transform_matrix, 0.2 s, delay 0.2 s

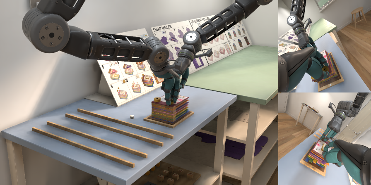R 182 -133 78, -5 15 -99, -25 95 16, 0, tips 33 78 95, 29 110 122, 5 40 64, -10 38 59. L 103 -14 90, 1 0 -100, -38 93 0, 16, tips 15 -31 124, 24 -62 125, 6 -63 125, -10 -41 57. Base. Camera -704 787 496, 74 -60 -32, -63 -78 0
right matrix: -0.966 -0.255 -0.048 0.182 -0.259 0.954 0.151 -0.133 0.008 0.159 -0.987 0.078; gripper: 0.000; thumb: 0.033 0.078 0.095; index: 0.029 0.110 0.122; middle: 0.005 0.040 0.064; ring: -0.010 0.038 0.059
left matrix: -0.926 -0.378 0.005 0.103 -0.378 0.926 0.000 -0.014 -0.005 -0.002 -1.000 0.090; gripper: 0.016; thumb: 0.015 -0.031 0.124; index: 0.024 -0.062 0.125; middle: 0.006 -0.063 0.125; ring: -0.010 -0.041 0.057
base: 0.000 0.000 0.000

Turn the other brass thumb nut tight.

right matrix: -0.966 -0.257 -0.042 0.182 -0.260 0.956 0.132 -0.135 0.006 0.138 -0.990 0.073; index: 0.028 0.102 0.124; ring: -0.010 0.037 0.059
left matrix: -0.928 0.373 -0.009 0.104 0.373 0.928 0.000 -0.015 0.008 -0.003 -1.000 0.090; gripper: 0.002; thumb: 0.015 -0.044 0.120; index: 0.022 -0.056 0.124; middle: 0.005 -0.057 0.123
